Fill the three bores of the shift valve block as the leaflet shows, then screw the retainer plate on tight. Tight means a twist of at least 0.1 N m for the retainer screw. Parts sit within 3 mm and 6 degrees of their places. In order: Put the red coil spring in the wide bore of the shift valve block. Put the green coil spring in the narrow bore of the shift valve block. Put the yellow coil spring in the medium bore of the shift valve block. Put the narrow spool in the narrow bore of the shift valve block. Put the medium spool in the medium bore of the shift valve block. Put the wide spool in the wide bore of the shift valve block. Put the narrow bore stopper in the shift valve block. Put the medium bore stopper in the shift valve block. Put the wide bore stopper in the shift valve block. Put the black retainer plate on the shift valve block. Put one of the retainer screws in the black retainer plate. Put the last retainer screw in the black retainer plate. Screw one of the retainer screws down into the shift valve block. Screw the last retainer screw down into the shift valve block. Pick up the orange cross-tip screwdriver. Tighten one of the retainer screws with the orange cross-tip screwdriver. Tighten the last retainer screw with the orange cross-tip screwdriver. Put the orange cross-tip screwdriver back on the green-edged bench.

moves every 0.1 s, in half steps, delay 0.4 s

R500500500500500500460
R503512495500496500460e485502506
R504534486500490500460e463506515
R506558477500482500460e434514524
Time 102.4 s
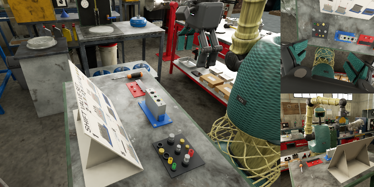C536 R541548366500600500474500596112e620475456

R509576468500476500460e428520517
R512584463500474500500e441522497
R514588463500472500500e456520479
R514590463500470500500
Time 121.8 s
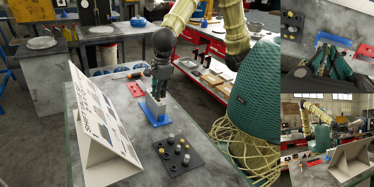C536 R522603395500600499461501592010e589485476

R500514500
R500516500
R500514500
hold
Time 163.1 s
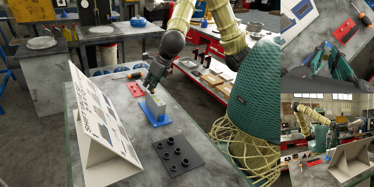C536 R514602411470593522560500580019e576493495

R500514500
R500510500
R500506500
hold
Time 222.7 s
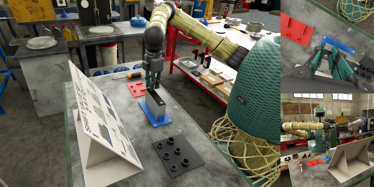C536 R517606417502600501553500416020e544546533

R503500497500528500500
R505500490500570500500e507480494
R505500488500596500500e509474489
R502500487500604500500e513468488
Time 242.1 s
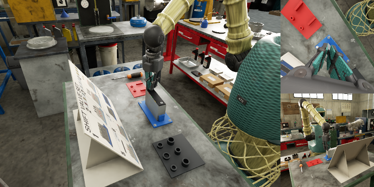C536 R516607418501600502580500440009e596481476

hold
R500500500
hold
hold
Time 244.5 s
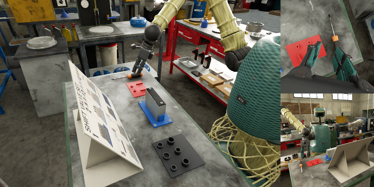C536 R497615477464593503509500600046e595503549

R498506507
hold
R501498498
hold
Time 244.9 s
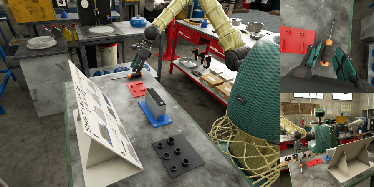C536 R495620486459591488473500596046e598520569

hold
R500520500
R502540499
R502546499e480508495
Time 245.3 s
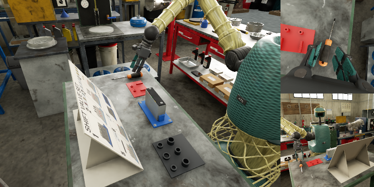C536 R495620486459591488473500596046e599520569

R502538499e483508499
R502520499e489506499
hold
hold
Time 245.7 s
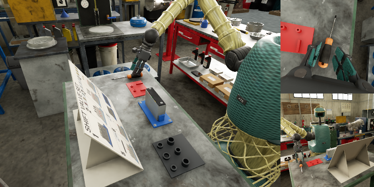C536 R495626487459591489473500596046e596520568

hold
R500500500
hold
R499500498500500500460
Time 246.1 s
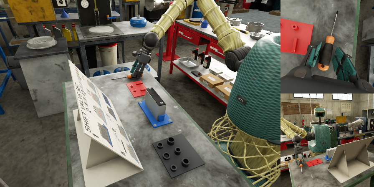C536 R495629487459591489473500596046e595521568

R501500498500500500460
R501498498500500500460
R500498500500500500466
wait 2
R501488498502498499500
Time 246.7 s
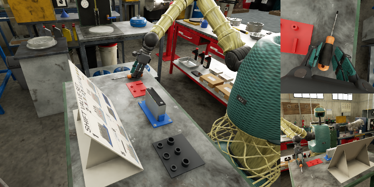C536 R495629486459591488473500596033e594521568

R503466497501492498500
R505448490504476493500e513518521
R509438481508456483500e497532524
R514436463514440475500e476524505
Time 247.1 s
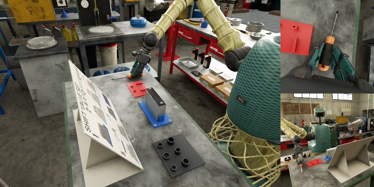C536 R495629487459591489473500596032e595521568

R519432444519426472500e455502476
R527430429525416472500e442480444
R532430418531408476500e438458418
R533436413536406481500e441446398
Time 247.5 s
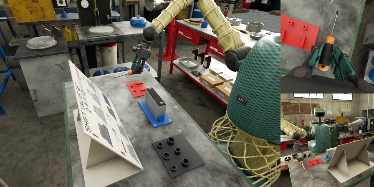C536 R496618484471594485451499587032e594525571

R532440411540406486500e448442388
R534444409541408492500e462442384
R533444407542408500500e478440388
R533446407540408509500e494444400
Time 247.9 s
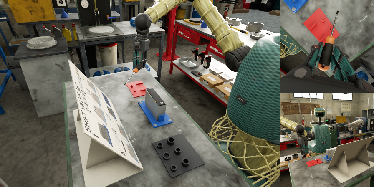C536 R502603469496600495409498541032e582517555

R531448407537408514500e506448415
R529450408533408521500e518454432
R529450406529408527500e526460453
R532452403524408531500e530468475
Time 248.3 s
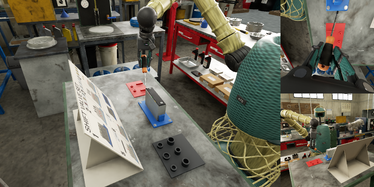C536 R509591449492597524404499472032e577504531

R532452403516406535500e531480499
R530454402509406539500e523494522
R530458404503408539500e487532554
R531462406496412537500e466554568
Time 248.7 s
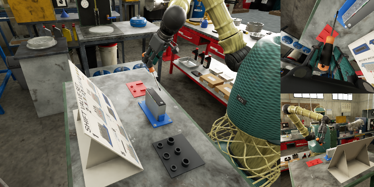C536 R515580429456585530444500417032e582495519

R528470411491418532500e468556568
R528478419488426529500e469554559
R523494437488440522500e467554551
R513506461489458514500
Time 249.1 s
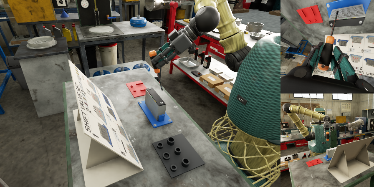C536 R523570407425566494510501400032e581499527

R506508484492478507500
hold
R500500500
hold
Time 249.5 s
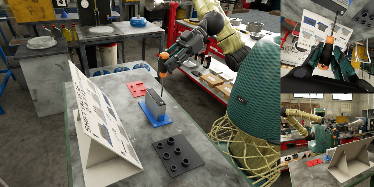C536 R528567392427550453555502417032e575508536

hold
R501506498
R501512496
R501516496
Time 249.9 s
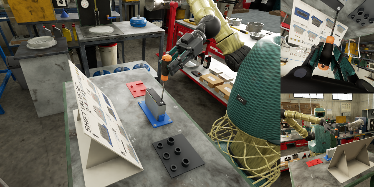C536 R528568391429547447560501420032e574510537

R500514500500502500500
R502510499500514500500
R503510497500528500500
R502510493502534499500e503458426
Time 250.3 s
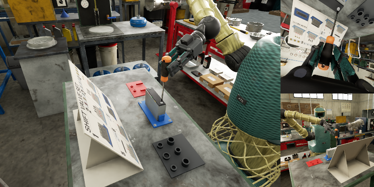C536 R528570390429547447560501420032e573511536

R502508493501534498500e503460424
R498508494499534496500e507462423
R498508494499534498500e508464421
R500508494499534498500e510466420
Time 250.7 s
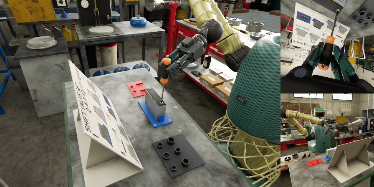C536 R529571390422546457549501413032e574504527

R500508494499536498500e512468419
R499508496499536498500e510474420
R499508496499534498500e509478422
R498508494499534498500e509480422
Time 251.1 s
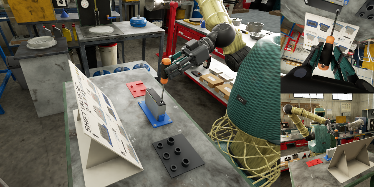C536 R529571389414546477526501403032e576496511

R498508494500536500500e509486422
R498506494500536500500e507490425
R497506497498534499500
R498506499498522499500
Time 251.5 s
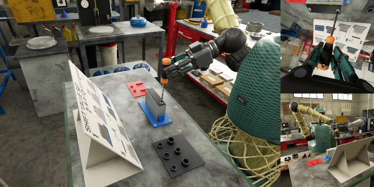C536 R529571388412547499501501400032e579491495

R500506500498510501500
hold
hold
R498496501500492500500
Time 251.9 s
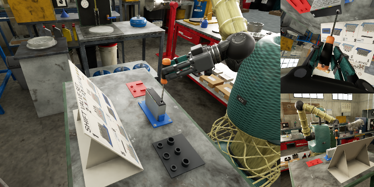C536 R529571387414547520478501402032e581489482

R499484504500482500500
R495472518498482501500e500504565
R488470537498486501500e500508577
R476480561500486500500e499516602
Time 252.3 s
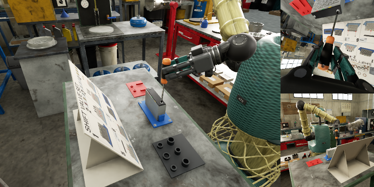C536 R529571387414547520478501402032e581489483

R468492582500484500500e497528626
R464500592498482501500e496540637
R465504587500484500500e498546630
R473510564500488500500
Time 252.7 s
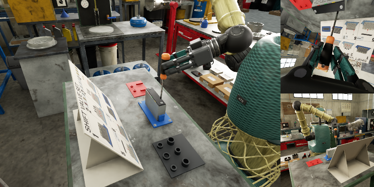C536 R527566392412547509490500400032e581490501

R483512542500492500500
R494508521500496500500
hold
hold
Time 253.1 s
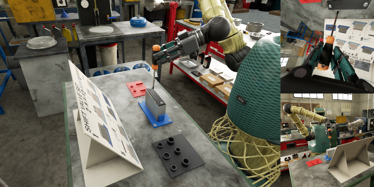C536 R519566411412547498502500400032e581500527

hold
hold
R500508500
R502514499
